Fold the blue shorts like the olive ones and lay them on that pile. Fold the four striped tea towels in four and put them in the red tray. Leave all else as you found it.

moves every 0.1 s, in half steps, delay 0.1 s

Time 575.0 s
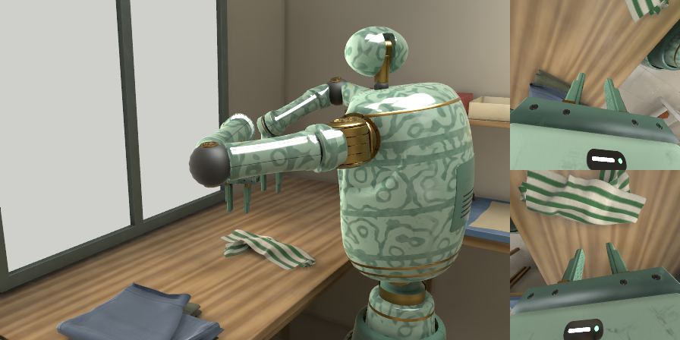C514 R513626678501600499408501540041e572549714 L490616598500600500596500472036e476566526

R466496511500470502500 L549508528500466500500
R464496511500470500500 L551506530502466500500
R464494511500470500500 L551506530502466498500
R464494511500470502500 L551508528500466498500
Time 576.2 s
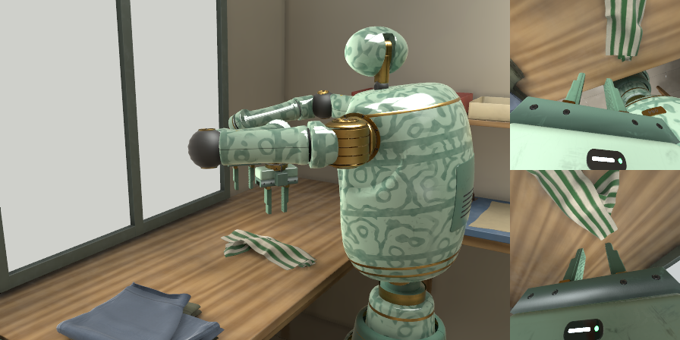C514 R491626683501600499404500473038e559559704 L516622614500600500594500535036e473564555

R466504503502470502500 L529512521500478498500e505510538
R466504503502470502500 L531512521500478500500e505506538
R466502505500468500500 L529512521500478500500e507502538
R466500503500468500500 L531512521500478500500
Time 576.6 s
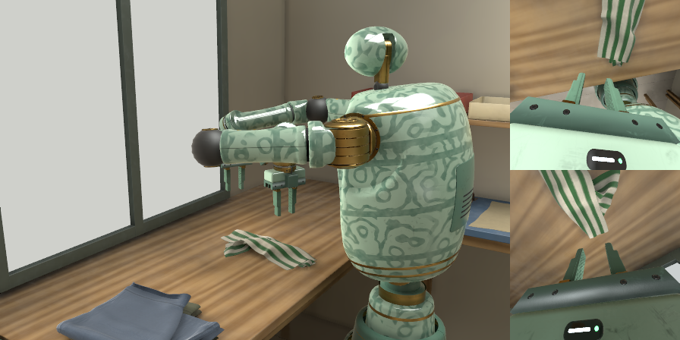C514 R483627684500600500412500452038e554562698 L522625619500600500587500550036e474565564

R468502503502470502500 L529512519500480500500
R482502503502482502500 L518508511502488500500
R494500500
hold
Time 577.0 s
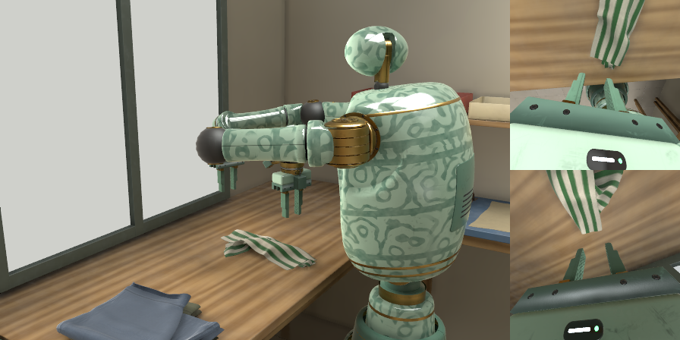C514 R478628685501600500422500437038e550565691 L526628622500600500580500560036e476565571

hold
hold
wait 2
R500498502
hold
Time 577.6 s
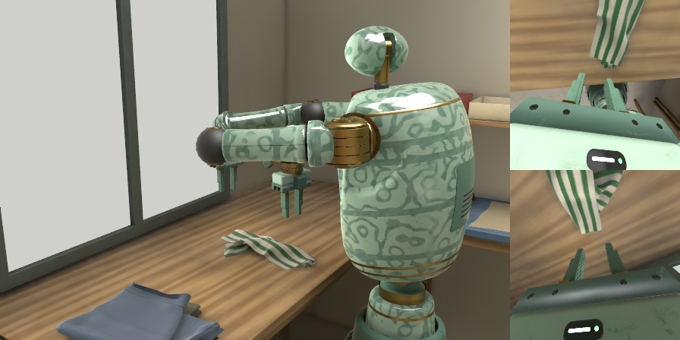C514 R478628685500600500422500438038e550565691 L526628622500600500580500560036e476566571

hold
R502498498
hold
R500504500 L500504500e498490504
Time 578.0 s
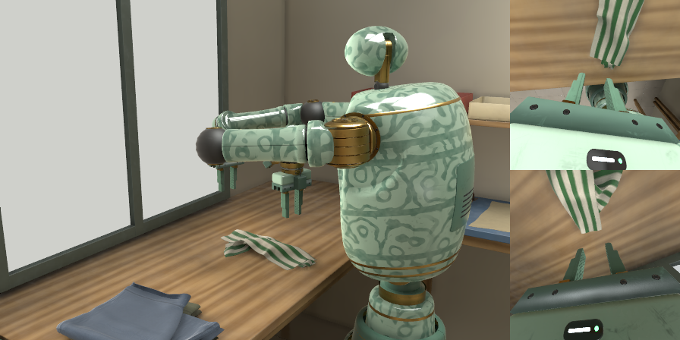C514 R478627685500600500422500438038e550565691 L526628622500600500580500560036e476566571

R500520500e498542508 L500518500e496476514
R500538498498500498500e498576514 L500534500498500498500e493474522
R500552502e499590516 L500548502e493484526
R500558502e499590516 L500554500e495494528
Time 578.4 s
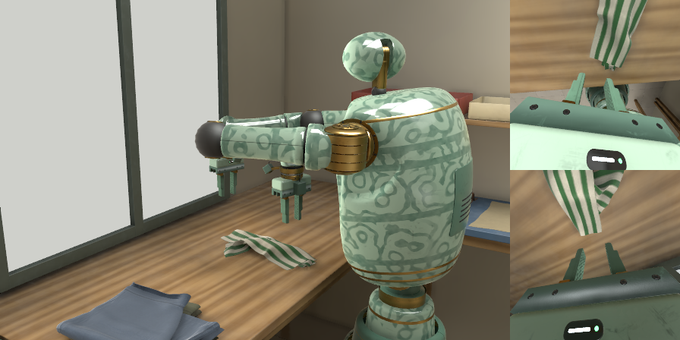C514 R478633685501600499422500438038e549572693 L526633622501600499580500560036e475562573

R500550500e499578518 L502548498e497500526
R502542498e499570520 L502542498e497500526
R502530500e497562522 L502532500e501492526
R502516500502500502500e499546518 L502520500e507478522
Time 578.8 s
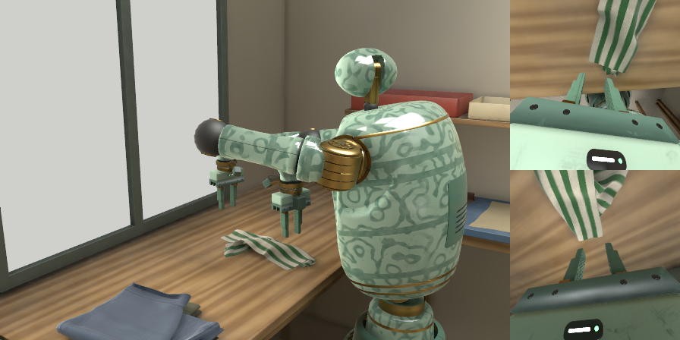C514 R478644685501600499422500438038e549590696 L526644622501600499580500560036e474562579

Re500520508 L502504500502500502500e508474514
R502494498 L502496498e506484504
L502500496500500500500
hold
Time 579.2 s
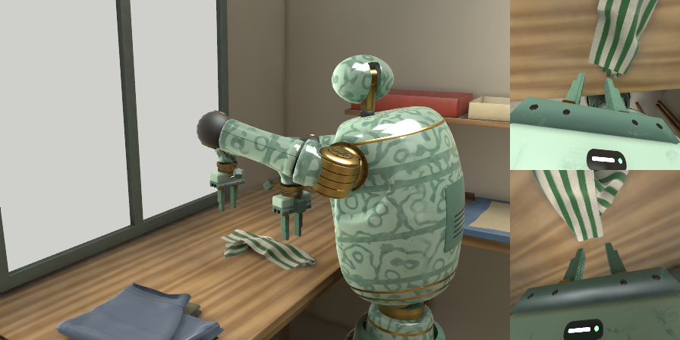C514 R478644685500600500422500438038e549595699 L526645622500600500580500560036e475558582

hold
R502506498500498500500 L500504502500514500500
R502510498500496500497 L498510502500528500500
R500514500500494500500 L496514504500536500500
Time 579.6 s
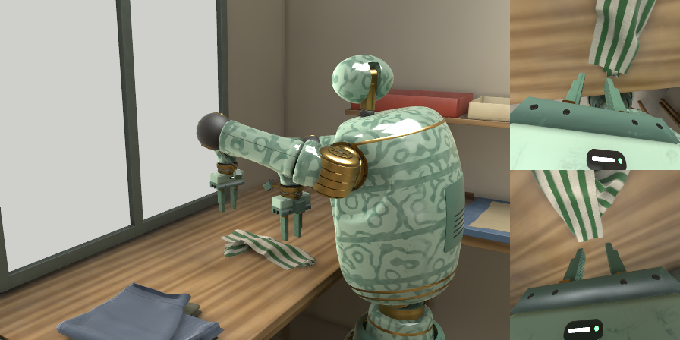C514 R478646685500600500422500437037e549596699 L526646623500600500584500554036e475559582

R500514500498494500500 L496514504500536500500
R502516498 L498512504500536500500
R502516498500496500500 L498512502502536500500
R502514500502494500500 L498512502502536500500
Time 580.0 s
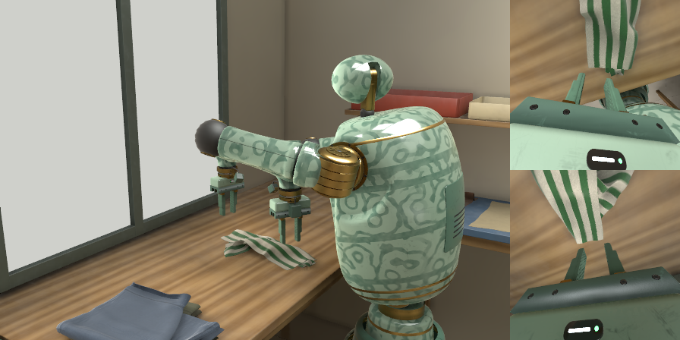C514 R478649685500600499425500434035e549598698 L525649623500600500595500530036e474563582

R502512500500494500500 L498512502500534500500
R502514500500496500500 L498512504500534500500
R502514500500496500500 L498514504500534500500
R500514498500496500500 L496514504500534500500
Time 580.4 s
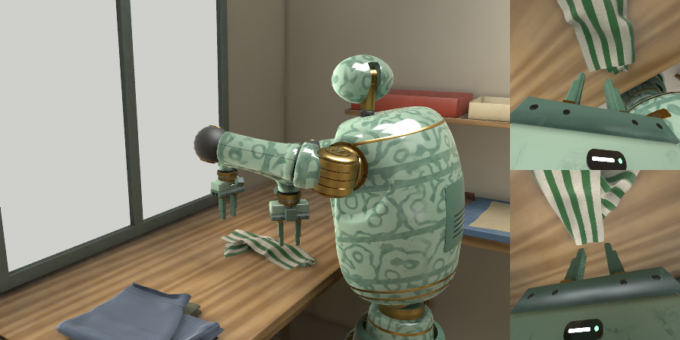C514 R478652685500600500427500432035e549599698 L525651624501600500600499504036e473567582

R500514498500496500500 L496512502500536500500
R502514500500494500500 L498512502502536500500
R502514500 L498512504502534500500
R502514500500496500500 L498512504500534500500
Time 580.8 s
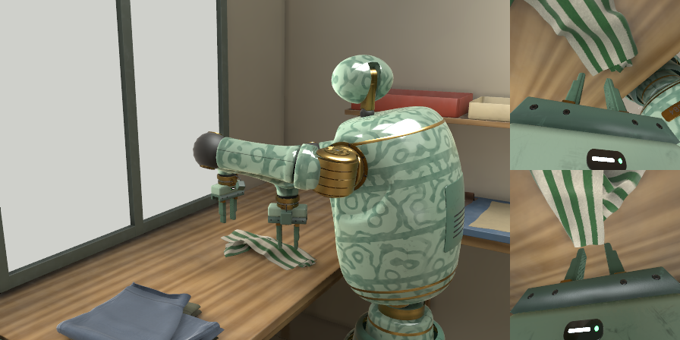C514 R479655685501600500430500429035e549601697 L524654625501600500598499478036e473571582

R502514500500494500500 L496512504500536502500
R502514500 L498514502500536500500
R500514498500496502497 L498514502500534500500e498526496
R500514498500494502497 L496512504502534500500
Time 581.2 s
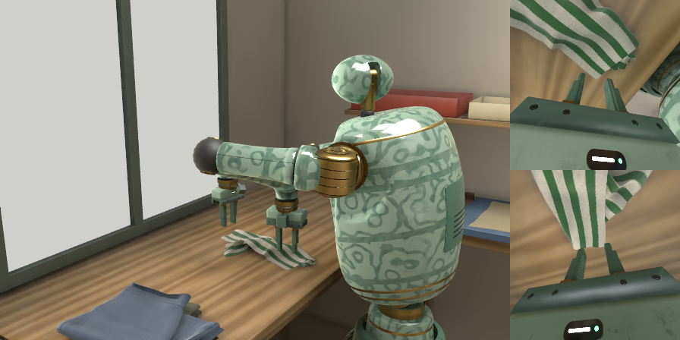C514 R479659685500600500432500427034e550603696 L523657626501600499589499454036e473574582

R502512500500494500500 L498512504502536500500
R502514500500496500500 L498512504500536500500
R502514500500496500500 L498512502500536500497
R502514500500496500500 L496512502502536500500
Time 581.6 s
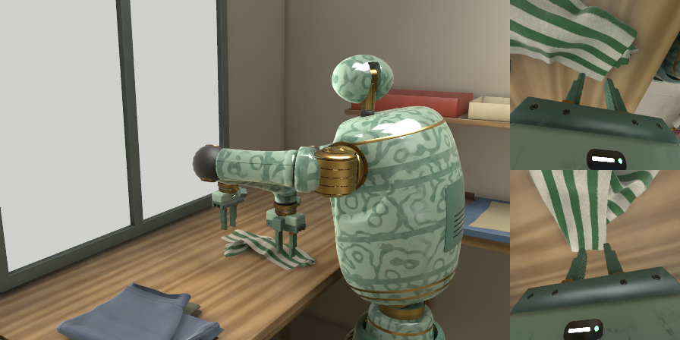C514 R479662685500600499435500424032e550604696 L522660627501600499574499433036e472579581

R500512500500496500500 L498512502502532500500
L498508502500520500500
hold
R502500498
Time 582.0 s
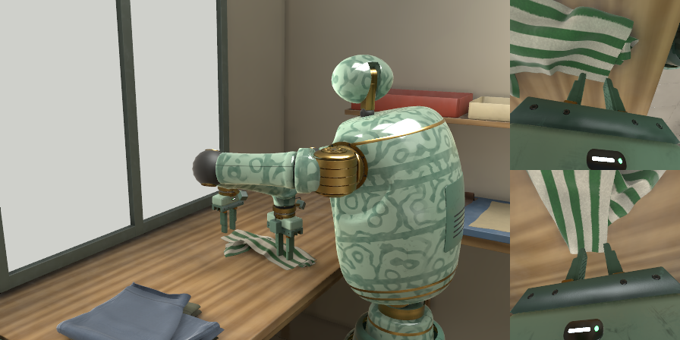C514 R479664685500600499437500423032e550606695 L522662627501600500559499420033e472582581

L502498500
hold
hold
hold
R502516502500504500500 L498518500
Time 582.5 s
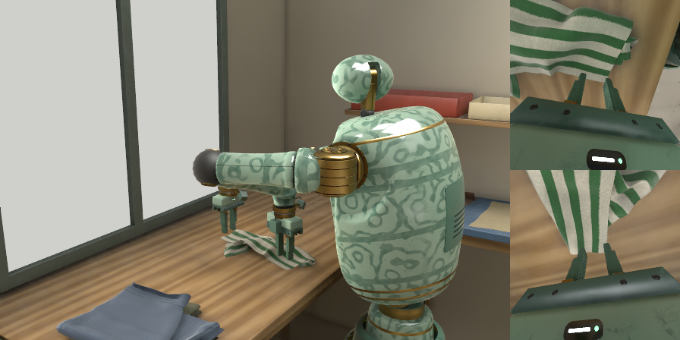C514 R479664685500600499437500423032e550606695 L522662627501600499560499420033e472582581

R504532504500510500500 L498534502
R504536502 L498538502
R502526500 L500528500
R502514498
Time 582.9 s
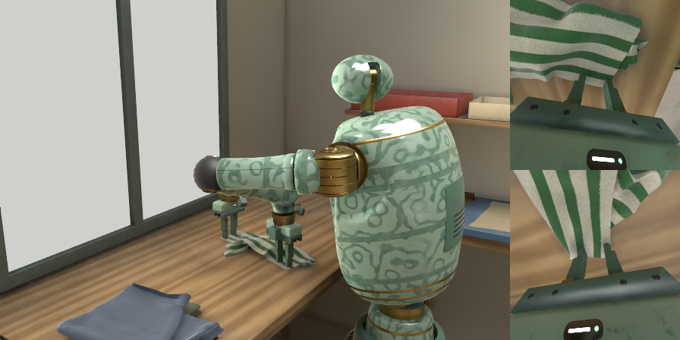C514 R479670686500600499433500426032e551608694 L521669628501600499560499420033e473586581

L502504498
L500504500500500500500
R500508498500502500496 L500504500500500500496
hold
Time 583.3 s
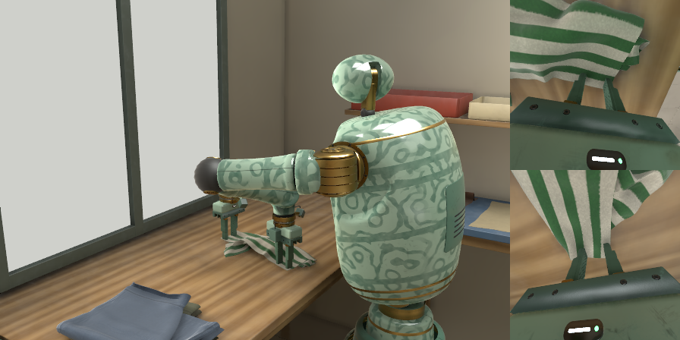C514 R479670686501600500433500426032e550608694 L521669628500600500560500420033e473587581

R502508498498500500495
hold
R500508498498500502496 L502504498500500500495
hold
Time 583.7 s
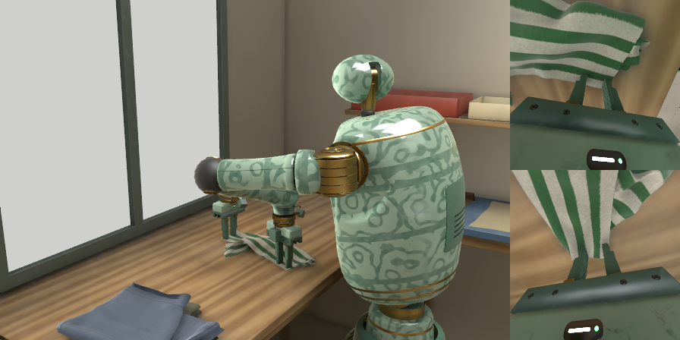C514 R479670686501600500433501426025e550608693 L521669628500600500560500420025e473587581

hold
R500508498498500500495 L500504500498500498496
hold
L500504500
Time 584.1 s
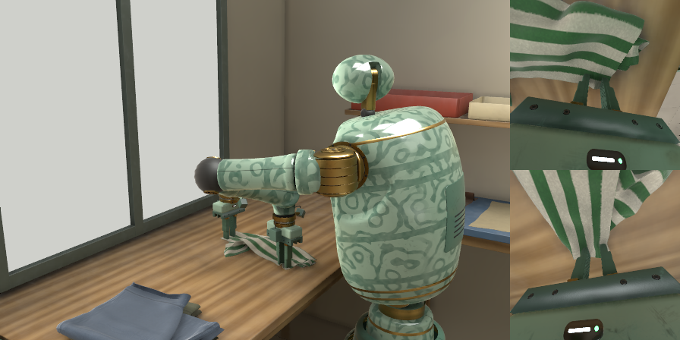C514 R479670686501600500433501426021e550608693 L521669628500600500560500420021e473587581

R500508498498500502495 L500504500500500500495
hold
hold
hold
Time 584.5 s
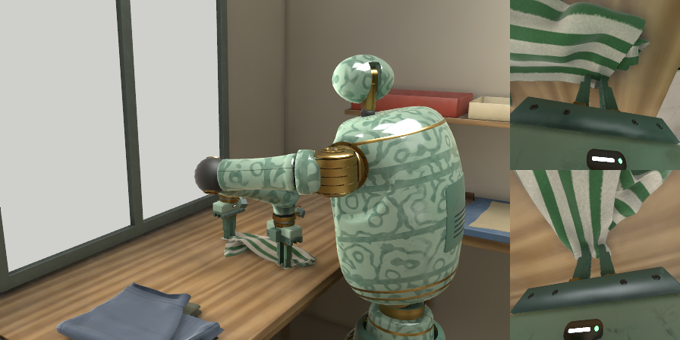C514 R479670686500600500433500426016e551608694 L521669628500600500560500420016e473587581

R500510498500500500496 L500504498500500500495
hold
hold
L500504500
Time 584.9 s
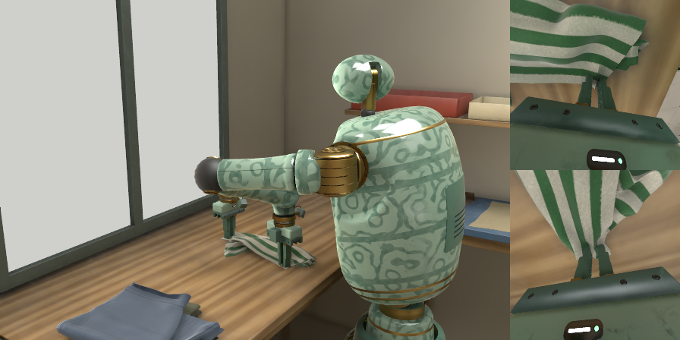C514 R479670686501600500433501426013e550608693 L521669628500600500560500420012e473587581

hold
hold
R500508498498500502494 L500504500500500500494
R500508498498500502494 L500504500500500500494
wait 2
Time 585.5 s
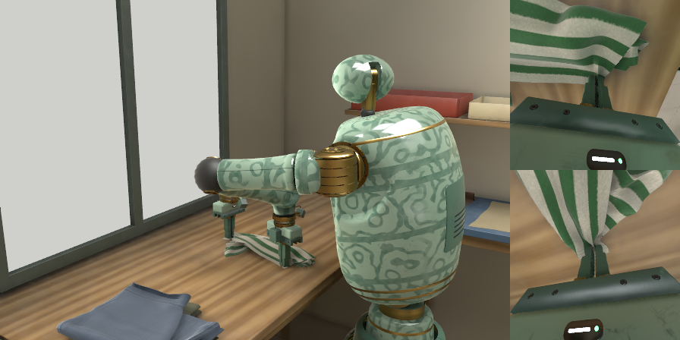C514 R479670686500600500433500426005e551608694 L521669628500600500560500420003e473587581

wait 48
R502502498500498500500 L500498500
R502496498500496500500 L498490500500502500500
R500488500500496500495 L498484500500504500500
R502480498500496500500 L500478500
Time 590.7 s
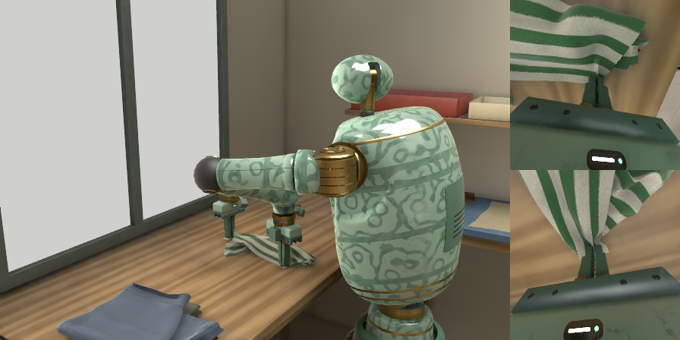C514 R479670685500600500434500425004e551608694 L521668628500600500559500419003e473586581

R504466498 L502466500
R504452498 L502454500
R504444500 L502446500
R504444498 L502444500
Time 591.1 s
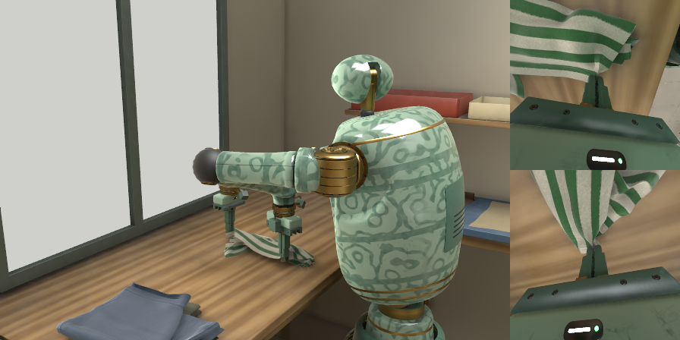C514 R480662685500600500435500424002e551606696 L521660628500600500558500419003e472581581

R504444498 L502444498
R506444498 L500444498
R512442498498506500500 L498444492500506500500
R520442495498512500500 L496444486500512500500
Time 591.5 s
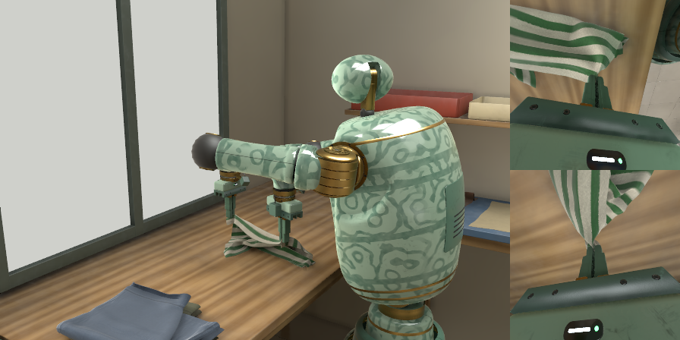C514 R481650685500600500435500424002e551601699 L521648627500600500558500419003e472571580

R524440497500514498500 L495442480498514500500
R526442497500514498500 L493442480500514500500
R526442497500514498500 L493440480500514500500
R526442497500514498500 L493442480500514500500
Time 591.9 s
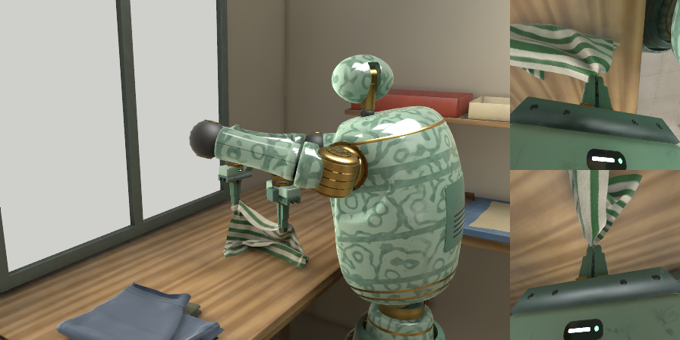C514 R485637684500600500428499431002e553594705 L520636624500600500549500413003e472562574

R524440497500514498500 L493442480498514500500
R524446497500514500500 L495446480498514500500
R516466499 L498466488
hold
